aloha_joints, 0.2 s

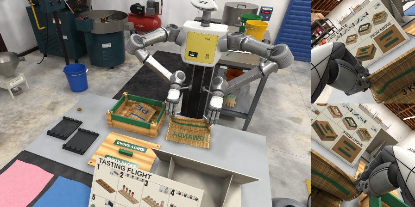R joints 88 42 -111 116 15 -73 122, 668 -45 135, 35 1 -94, 93 4 35, 0, tips 18 45 134, 25 51 135, 7 56 137, -12 51 132. L joints 91 57 -122 123 8 -68 128, 657 174 137, 35 1 -94, -94 -5 -35, 0, tips 17 -44 134, 26 -57 136, 6 -52 136, -12 -52 132. Torso joints 717. Base. Camera 1598 151 918, -76 -25 -60, -33 94 2
[1.587, 0.999, -2.121, 2.143, 0.140, -1.180, 2.237, 0.00, 0.017, -0.044, 0.134, 0.026, -0.057, 0.136, 0.006, -0.052, 0.136, -0.012, -0.052, 0.132, 1.536, 0.738, -1.938, 2.029, 0.255, -1.272, 2.128, 0.00, 0.018, 0.045, 0.134, 0.025, 0.051, 0.135, 0.007, 0.056, 0.137, -0.012, 0.051, 0.132, 0.717, 0.000, 0.000, 0.000]

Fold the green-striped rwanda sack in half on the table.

[1.529, 0.980, -2.135, 2.174, 0.048, -1.276, 2.279, 0.00, 0.024, -0.089, 0.106, 0.018, -0.028, 0.121, 0.005, -0.037, 0.127, -0.012, -0.052, 0.132, 1.483, 0.729, -1.958, 2.059, 0.157, -1.335, 2.165, 0.00, 0.024, 0.090, 0.106, 0.017, 0.026, 0.120, 0.005, 0.038, 0.127, -0.012, 0.052, 0.132, 0.716, 0.000, 0.000, 0.000]
